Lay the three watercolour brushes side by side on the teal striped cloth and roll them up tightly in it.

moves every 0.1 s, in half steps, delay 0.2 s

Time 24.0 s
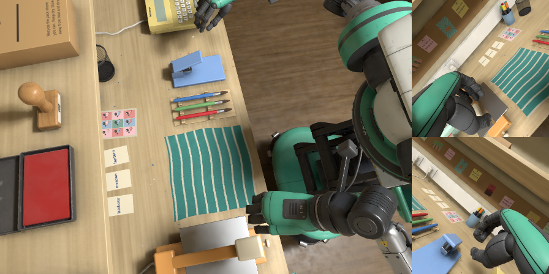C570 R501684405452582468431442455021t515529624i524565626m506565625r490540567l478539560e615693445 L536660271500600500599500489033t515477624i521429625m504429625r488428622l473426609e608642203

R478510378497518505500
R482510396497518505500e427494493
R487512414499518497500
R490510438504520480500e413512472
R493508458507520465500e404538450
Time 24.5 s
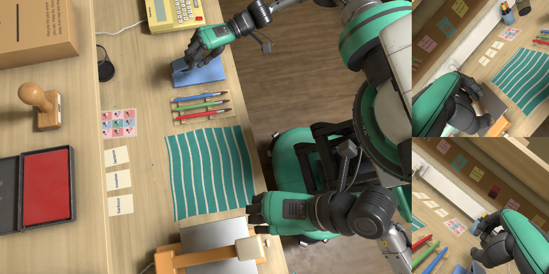C570 R494688372445580476426440469021t515529624i524565626m506565625r490540567l478539560e597686447 L536660270500600500599500489033t515477624i521429625m504429625r488428622l473426609e608641203

R498514465510522451500e394542431
R502520467513524441500e384528419
R501516471515526438500e383496418
R504520475515526438500e395484420
R504512484512520456500e430484443
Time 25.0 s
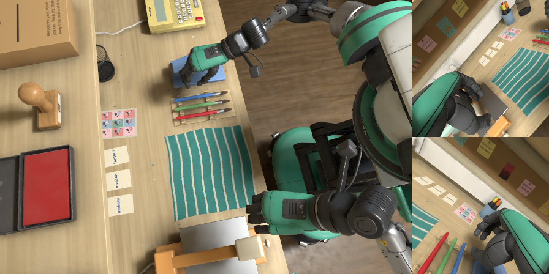C570 R494691363470595490407469481021t515529624i524565626m506565625r490540567l478539560e576692434 L536659271500600500599500489033t515477624i521429625m504429625r488428622l473426609e608641203

R503504495506510480500
hold
R501498503500500500500
hold
R500500500500502500500
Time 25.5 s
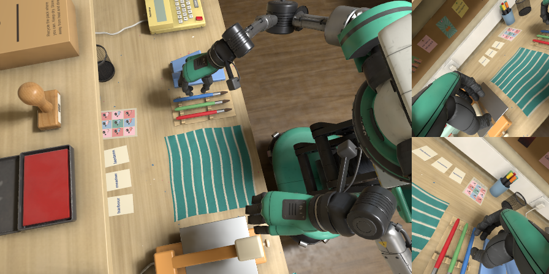C570 R496695360500600500400500493021t515529624i524565626m506565625r490540567l478539560e561690423 L536660270500600500599500489033t515477624i521429625m504429625r488428622l473426609e608641203

R504506502500522500500
R510510503500546500500
R514514503500562500500
R514514503501568498500e477492474
R513514500501568498500e469434504
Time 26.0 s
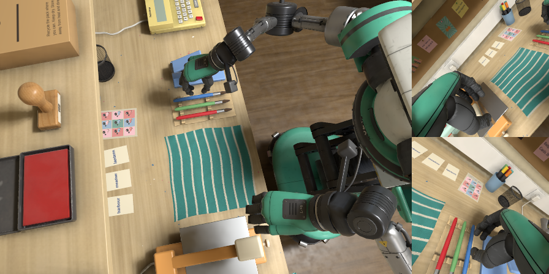C570 R497696360500600499401500513021t515529624i524565626m506565625r490540567l478539560e560691419 L536660271500600500599500489033t515477624i521429625m504429625r488428622l473426609e608641203

R512512502502566501500e464380526
R511514508500568500500e466358523
R513514509498570499500e470366502
R512514507498570499500e474384482
R512514507501570498500e477404467
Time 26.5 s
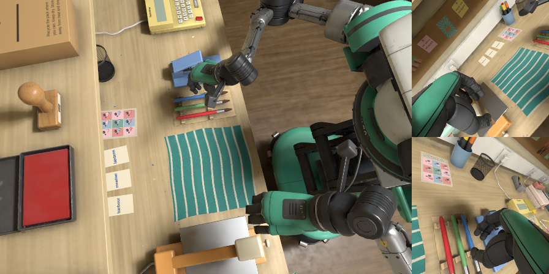C570 R500700361500600500421500561021t515529624i524565626m506565625r490540567l478539560e553672422 L536660270500600500599500489033t515477624i521429625m504429625r488428622l473426609e608641203

R512514507501570498500e478424459
R513514505500570500500e483440459
R510510503500550500500e490464472
Re496482486
hold
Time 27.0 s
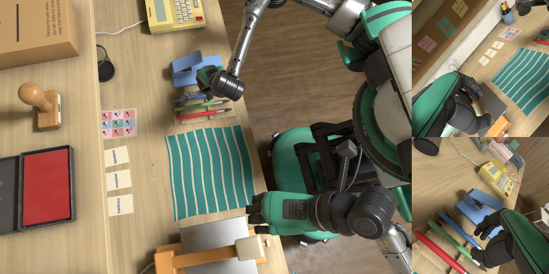C570 R503704363499600500476500597021t515529624i524565626m506565625r490540567l478539560e547648413 L536660270500600500599500489033t515477624i521429625m504429625r488428622l473426609e608641203

R500498500500500500500
hold
R500500500
R485512508e499496497
R464528517e499486493
R458536521e498482490
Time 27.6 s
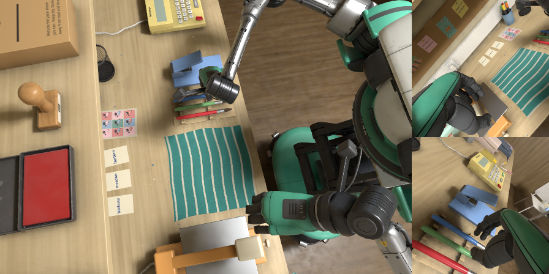C570 R504704363500600500481500598021t515529624i524565626m506565625r490540567l478539560e547647413 L536660270500600500599500489033t515477624i521429625m504429625r488428622l473426609e608641203

R467536516e497490489
R483536511e497504496
R493532505
R499522502
R501510498
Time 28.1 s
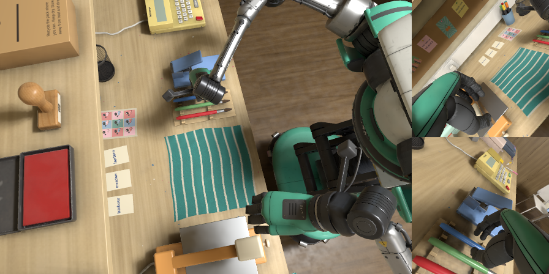C570 R496713367500600500480500598021t515529624i524565626m506565625r490540567l478539560e546646410 L536660270500600500599500489033t515477624i521429625m504429625r488428622l473426609e608641203

hold
Rt500501500i500498500m500499500
Rt500505500i500494500m500495500
Rt500505500
Rt500505500i500494500m500495500
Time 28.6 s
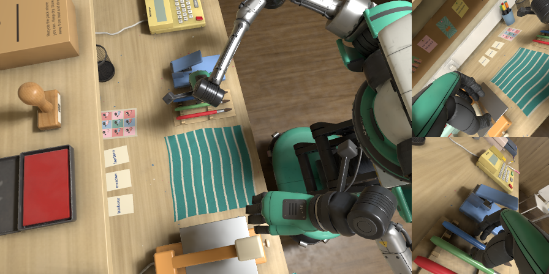C570 R496716366500600500480500598021t515529624i524565626m506565625r490540567l478539560e546647410 L536660270500600500599500489033t515477624i521429625m504429625r488428622l473426609e608641203

Rt500505500i500494500m500495500
Rt500503500i500494500m500495500
Rt500501499i500498499m500499499
Rt500506498i499497498m500498498r500500498l501500499
Rt501509497r500500497l501500497
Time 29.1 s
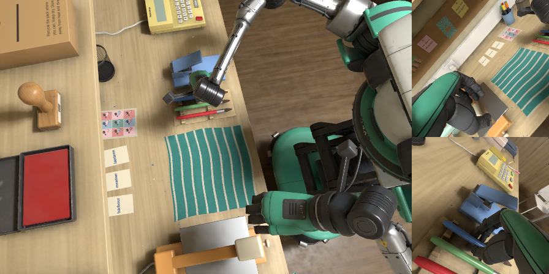C570 R496715367500600500480500598009t515533625i524558626m506558626r490540567l478539560e546647410 L536660270500600500599500489033t515477624i521429625m504429625r488428622l473426609e608641203

R500480500
R500450500t501507498i499497499r500500497l501500497e507474504
R500448500i499496499m500497499r500500497l500500497e508466502
R502472501
Rr500501497l500501498
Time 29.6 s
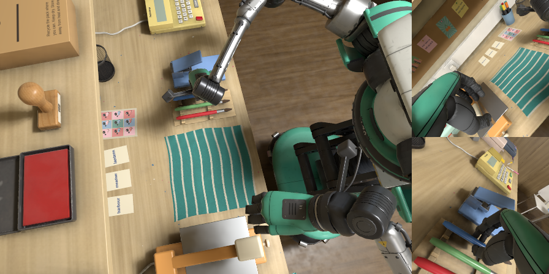C570 R495710367500600500480500598009t515535624i524558625m506558625r490540563l479539557e547643411 L536660270500600500599500489033t515477624i521429625m504429625r488428622l473426609e608641203

hold
R500498500498498499500
R506480485498488499500
R512458464500474500500e504474493
R519458438501456503500e505454482
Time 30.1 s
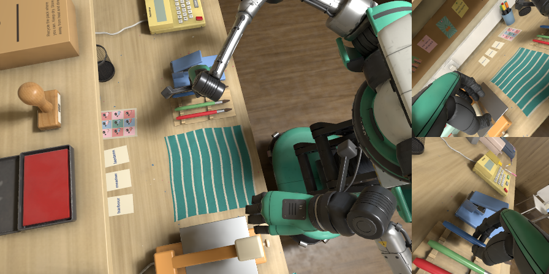C570 R496708367500600500480500598009t515534624i524558626m506558625r490541560l479540554e547642411 L536660270500600500599500489033t515477624i521429625m504429625r488428622l473426609e608642203

R526478416500440500500e501462476
R530494405500432500500e497478476
R531498403500430500500e494490477
R531498403499428502500e496488478
R531500403498428499500e491500482
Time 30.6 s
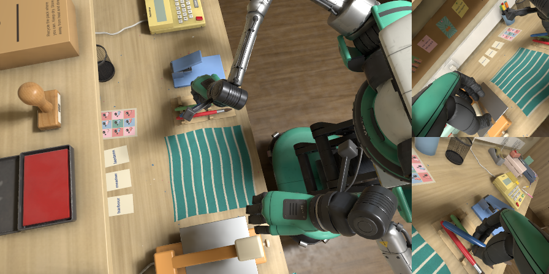C570 R501702351500600500443500582009t515534624i524558626m506558625r490541560l479540554e547635406 L536660270500600500599500489033t515477624i521429625m504429625r488428622l473426609e608641203

R531498403498428499500e491504482
R532500404500430500500
R530498405499430502500
R530500405497430501500
R526512416497436501500e492508480
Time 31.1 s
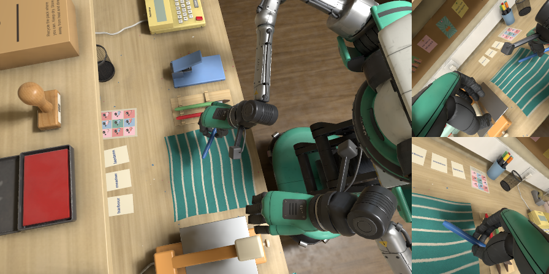C570 R509702326500600501406500533009t515534624i524558626m506558625r490541560l479540554e545634400 L536660270500600500599500489033t515477624i521429625m504429625r488428622l473426609e608642203

R523526431497448501500e492512477
R514550456497466501500e490522481
R507570479
R500572496
R497548501t501505499r500501499l500501500
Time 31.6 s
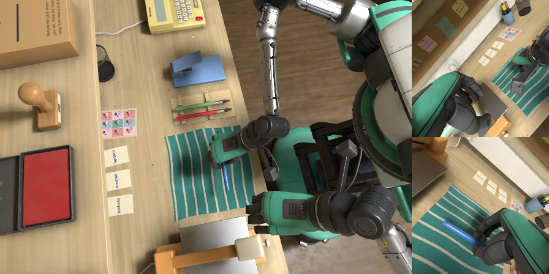C570 R515707307500600500401500484009t515534624i524558626m506558625r490541560l479540554e543637394 L536659270500600500599500489033t515477624i521429625m504429625r488428622l473426609e608641203

R499524502t501502500i500498500m500499500
Rt500499500i500501500m500501500r500499500l500499500
Rr500499501l500499500
Rt500499500i500502500m500502500
Rt500498500i500503500m500503500
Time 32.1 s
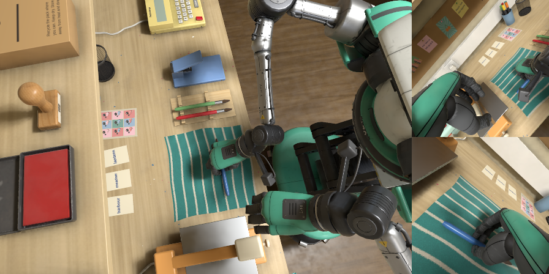C570 R515718306500600499401500483011t515533625i524558626m506559626r490541559l479540554e541643393 L536660270500600500599500489033t515477624i521429625m504429625r488428622l473426609e608641203

Rt500496500i500504500m500504500
Ri500505500m500504500r500500502l500500502
Rm500503500l501499503
hold
Rr500500502l501499502
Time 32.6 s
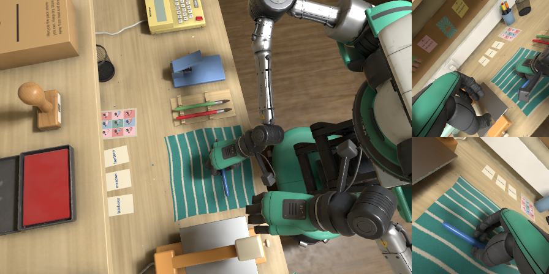C570 R515718306500600499401500483018t515530625i524563626m506563625r490541560l478540554e541643393 L536660270500600500599500489033t515477624i521429625m504429625r488428622l473426609e608641203

Rl500500502
Rr500500502
Rr500500502
R500500500l500500501
Rr500500502l500500501
R500476504
R500444509e510470515
R495438527500520500500e512464515
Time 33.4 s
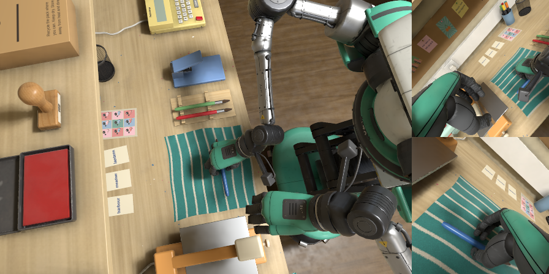C570 R515718306500600499401500483021t515529625i524565626m506565626r491540566l479539559e542642393 L536660270500600500599500489033t515477624i521429625m504429625r488428622l473426609e608641203

R491460547501548498500
R489484564501566498500
R485492571501572498500
R484494578501574498500e503496504
R483496579503574499500e503496508
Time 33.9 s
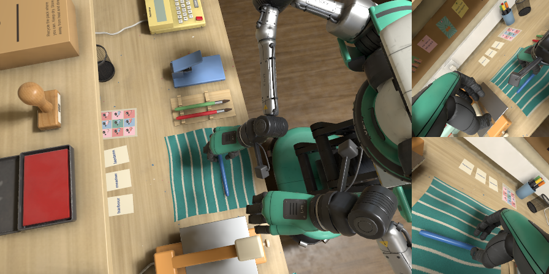C570 R513708315500600499400500510021t515529625i524565626m506565626r491541566l479539559e543637396 L536660270500600500599500489033t515477624i521429625m504429625r488428622l473426609e609641203

R485494580503576499500e502502510
R485496580501576498500e501508512
R483494579500576500500e502504513
R483496579503574499500e506488510
R485496580503574499500e507484508
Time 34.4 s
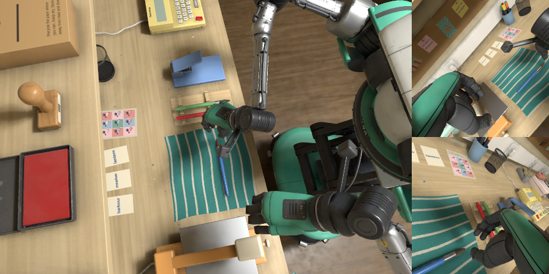C570 R509706334500600499426501568021t515529625i524565626m506565626r491541566l479539559e544638399 L536660270500600500599500489033t515477624i521429625m504429625r488428622l473426609e608641203

R484494578501572498500e509480509
R488496557500554500500e505484507
Re504488500
hold
hold
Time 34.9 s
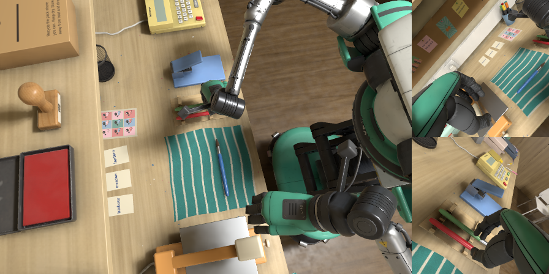C570 R505705354500600499480501598021t515529625i524565626m506565626r491541566l479539559e546634402 L536660271500600500599500489033t515477624i521429625m504429625r488428622l473426609e608641203

R478514516
R459526530
R458534532
R472534519500498500500
R486534509
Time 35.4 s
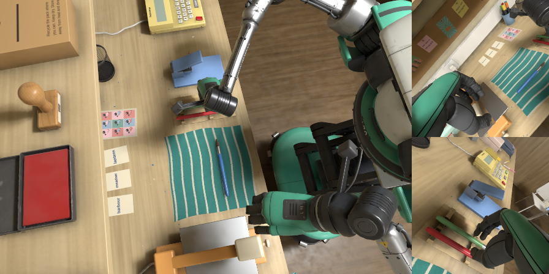C570 R501708356500600500480500598021t515529625i524565626m506565626r491541566l479539559e546635402 L536660270500600500599500489033t515477624i521429625m504429625r488428622l473426609e609641203

R495530502
R500518500
hold
hold
Rt500503500i500495500m500497500
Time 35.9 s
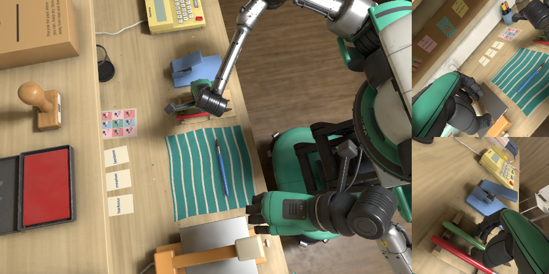C570 R497715359500600500480500598021t515529625i524565626m506565626r491541566l479539559e544640402 L536660270500600500599500489033t515477624i521429625m504429625r488428622l473426609e609641203

Rt500506500i500493500m500495500
R500500500i500493500m500495500
Rt500505500i500493499m500494500
Rt500501500i500494500m500494500
Ri500498499m500494499
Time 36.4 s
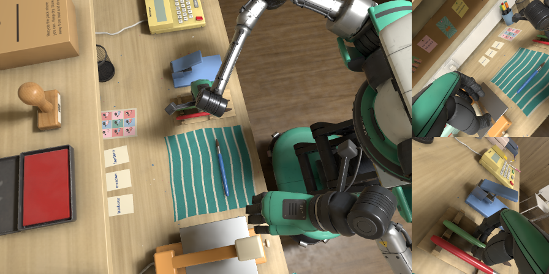C570 R497715359500600500480500598010t515533625i524558626m506559626r491541566l479539559e544640402 L536660270500600500599500489033t515477624i521429625m504429625r488428622l473426609e608641203

Rt500504499i499497499m500499499
Rt501510497i499496498m500499498r500500498l500501499
R500496500r500500497l501500497
R500470500m500497499e504482497
R500446500r499500497l501500497
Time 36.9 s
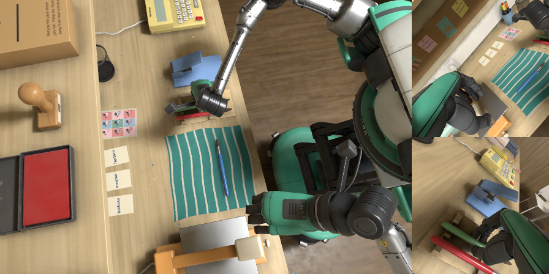C570 R497716359500600500480500598009t515534625i524557626m507558625r491541565l478539559e544640402 L536660270500600500599500489033t515477624i521429625m504429625r488428622l473426609e608641203

R503454499
R502480501t501507498r500500497l500501498
hold
hold
Rm499496498r500501498l500501499
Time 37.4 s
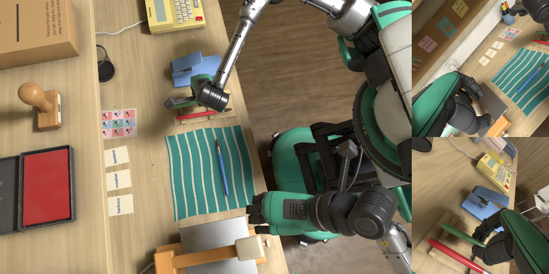C570 R497708359500600500480500598008t515534624i524557626m507558626r490540561l479540555e546636403 L536660270500600500599500489033t515477624i521429625m504429625r488428622l473426609e608641203

hold
R504486488500492500500
R506464471500478500500
R509456448500460500500
R515472429500442500500
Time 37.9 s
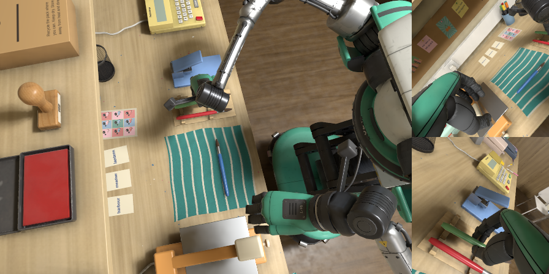C570 R498706357500600500476500597008t514534624i524557626m506558625r490541559l479541554e546636403 L536660271500600500599500489033t515477624i521429625m504429625r488428622l473426609e608641203

R517492416499432502500e500482478
R516498414499430502500
R516498414499430502500
R516498414499430502500
R519498413499428502500e499492484
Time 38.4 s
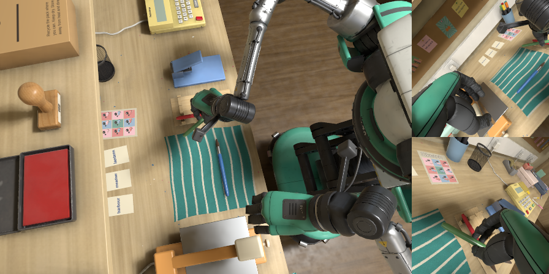C570 R501702336500600500426500567008t514534624i524557626m506558625r490541559l479541553e546631398 L536660270500600500599500489033t515477624i521429625m504429625r488428622l473426609e608642203

R519498413500428500500
R516498414500430500500t502508498
R515502415497430501500
R513510423497434501500e494510490
R512520434497444501500e492514489
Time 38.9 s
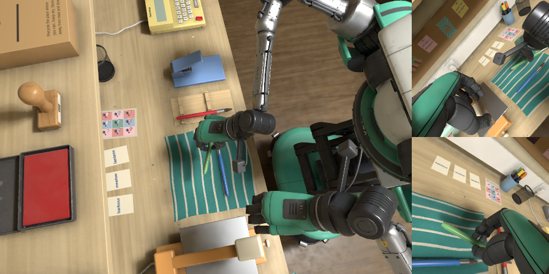C570 R505702317500600501402500518008t515534624i524557626m506558625r490541559l479541553e545630394 L536660270500600500599500489033t515477624i521429625m504429625r488428622l473426609e608641203

R508542455498462499500e491520486
R503566477498482499500
R501570494
R500556500
R500530500t501504499i499497499m500498499
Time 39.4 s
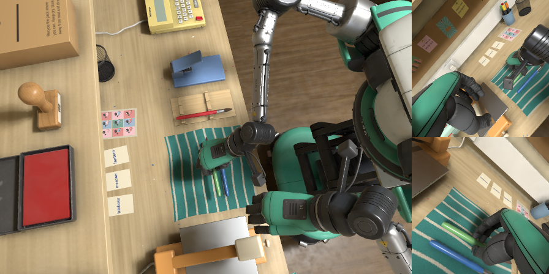C570 R508712304501600500402501482008t515534625i524557626m506558625r490541559l479541553e543635390 L536660270500600500599500489033t515477624i521429625m504429625r488428622l473426609e608641203

Rt500501500i500499500m500499500
Rt500499500i500501500m500501500
Rt500498500i500502500m500502500
Rt500498500i500503500m500503500
Rt500497500i500503500m500503500
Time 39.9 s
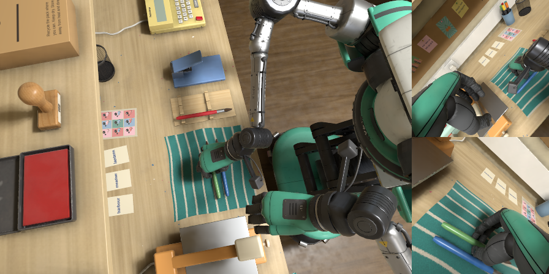C570 R508717304500600500402500482011t515532625i525558626m506559626r490541559l479541553e542639389 L536660270500600500599500489033t515477624i521429625m504429625r488428622l473426609e608641203

Rt500496500i500507500m500505500r500500502l500500502
Rt500498500l501498503
Rl500498503
Rr500500502l500499504
hold
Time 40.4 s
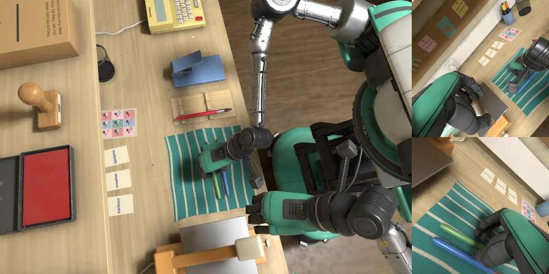C570 R508717304500600500402500482021t515528625i524565626m506564626r490541561l479539556e542639389 L536660270500600500599500489033t515477624i521429625m504429625r488428622l473426609e608641203

Ri499499500r500500502
Rr500500502
hold
Rr499500502
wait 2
R501468507r500499501
R501440516500504500500e512468520
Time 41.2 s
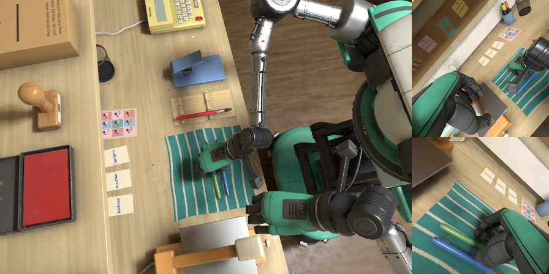C570 R508717304500600500402500482021t515529625i524565626m506564626r490541565l478539559e542639389 L536660270500600500599500489033t515477624i521429625m504429625r488428622l473426609e608641203

R499440531500528500500e512466511
R502468544500556500500e506478497
R500486556500572500500e502488492
R498496564501574498500e500494496
R498496569501574498500e500496496
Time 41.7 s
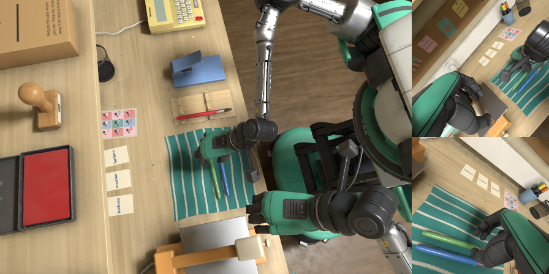C570 R508707311500600499400500507021t515529625i523565626m506564626r490540566l478539559e544633391 L536660271500600500599500489033t515477624i521429625m504429625r488428622l473426609e608641203

R499496570501574498500e498498499
R500496568503574499500
R499498570503576499500
R498498569501576498500e498508508
R499496570501574498500e500504509
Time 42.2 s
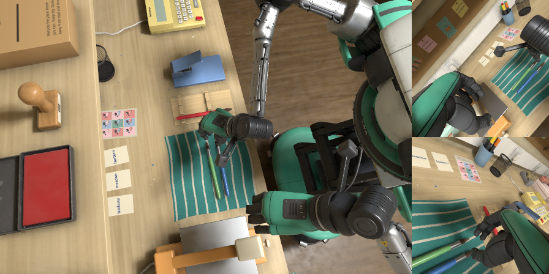C570 R507706328500600499424500566021t515529625i523565626m506564626r490540566l478539559e544633392 L536660270500600500599500489033t515477624i521429625m504429625r488428622l473426609e609641203

R499496570501574498500e499508511
R500494565501570498500e502498510
R498498542501546498500e502496505
hold
R501500503
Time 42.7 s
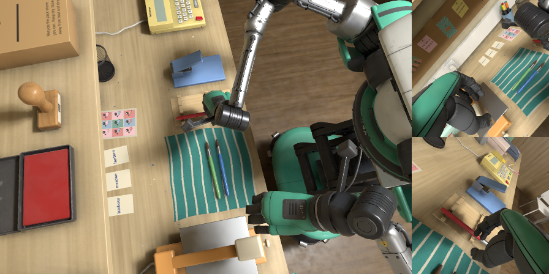C570 R507705345500600499477501597021t515529625i523565626m506564626r490540566l478539559e544634395 L536660270500600500599500489033t515477624i521429625m504429625r488428622l473426609e608641203

hold
R496502503
R478514516
R460526529
R459534530
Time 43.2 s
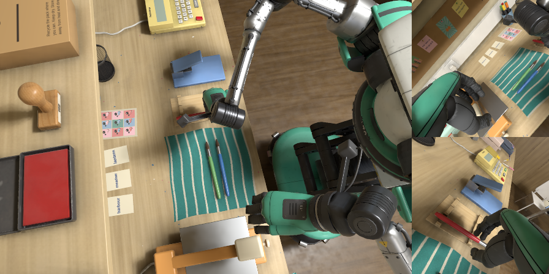C570 R506705346500600500480500598021t515529625i523565626m506564626r490540566l478539559e544633395 L536660270500600500599500489033t515477624i521429625m504429625r488428622l473426609e608641203

R471534521
R485532510
R496530503
R500520500
hold
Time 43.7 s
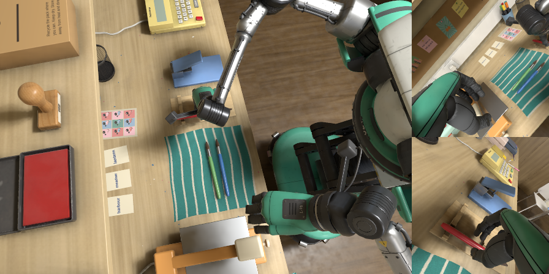C570 R499714351500600500480500598021t515529625i523564626m506564626r490540566l478539559e543638396 L536660270500600500599500489033t515477624i521429625m504429625r488428622l473426609e608641203

hold
Rt500504500i500495500m500497500
Rt500507500i500493500m500494500
Ri500493500
Rt500506499i500492499m500494499
Rt500501499i500497499m500494499
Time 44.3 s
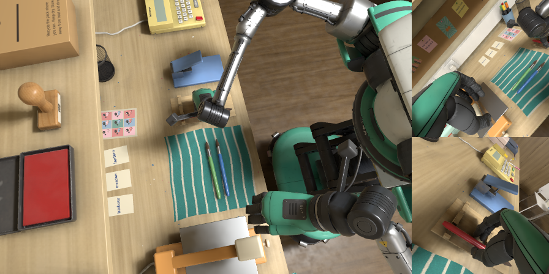C570 R499716351500600500480500598015t515532625i524561626m506562626r490540566l478539559e543639396 L536660270500600500599500489033t515477624i521429625m504429625r488428622l473426609e608641203

Rt501503499i500497499m500499500
Rt501508498i499496499m500498499r500500499
Rt501510498i499496499m500499499r500500497l501500497
R500494500
R500470500t501508498m500497498r500500497e505484503
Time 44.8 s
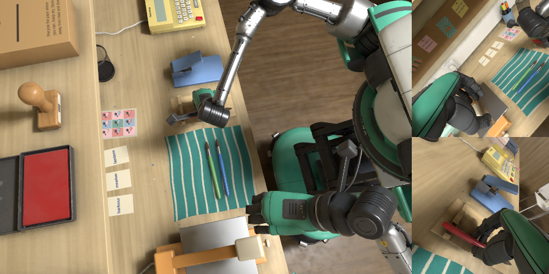C570 R499715351500600500480500598009t515534625i524557626m506558626r490540565l478539559e543639396 L536660270500600500599500489033t515477624i521429625m504429625r488428622l473426609e608641203

R500448500i499495498r500500497l500501498e511470506
R502456501
R502482501
R500498500t502507498r500501498l500501498
hold
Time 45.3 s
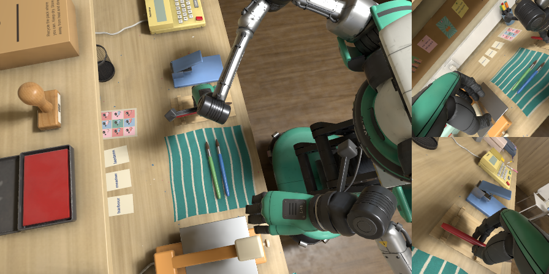C570 R499708351500600500480500598008t514534625i524557626m507558625r490540561l478540555e544635397 L536660270500600500599500489033t515477624i521429625m504429625r488428622l473426609e609641203

hold
hold
R502474483500484500500
R502456462500468500500
R503460443500448500500
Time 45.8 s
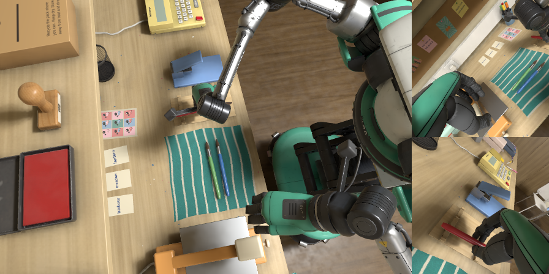C570 R498708351500600500480500598008t515534625i524557626m507558625r490541559l478541553e544635396 L536660270500600500599500489033t515477624i521429625m504429625r488428622l473426609e609641203

R504484432499438502500
R505496426499430502500e502486483
R503498425499430502500
R503498425502428501500
R502498424499430502500
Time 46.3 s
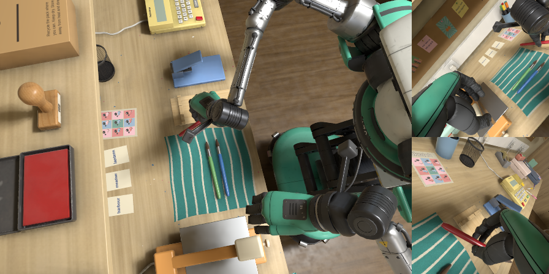C570 R499702337500600500440501580008t515534625i524557626m507558625r490541559l478541553e545631394 L536660270500600500599500489033t515477624i521429625m504429625r488428622l473426609e609641203

R503500425499430502500e500496491
R503498425497430501500
R503498425499428502500
R503504429497430501500
R501514437497438501500e493516496
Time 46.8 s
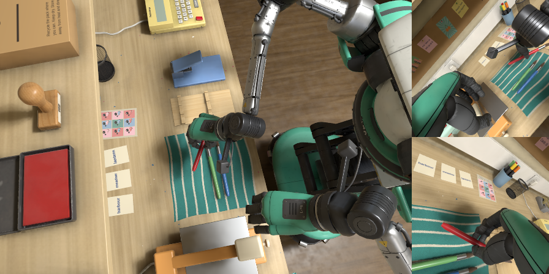C570 R500702316500600500403500524008t515534625i524557626m507558625r490541559l478541553e545631390 L536660270500600500599500489033t515477624i521429625m504429625r488428622l473426609e608641203

R502528449497452501500e492518489
R502552467499472502500e490526485
R501570485e487536486
R499564497498498499500e491526491
R499544502t501506498i499497499m499498499e494518495
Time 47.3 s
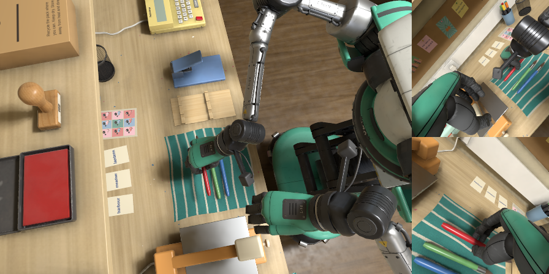C570 R501707304500600500401500483008t515534625i524557626m507558625r490541559l478541553e543635389 L536660270500600500599500489033t515477624i521429625m504429625r488428622l473426609e608641203

R499516502t500502500i500499500m500499500e497508496
R502506501t500499500i500501500m500501500
Rt500499500i500501500
Rt500498500i500502500m500502500
Rt500498500i500503500m500503500
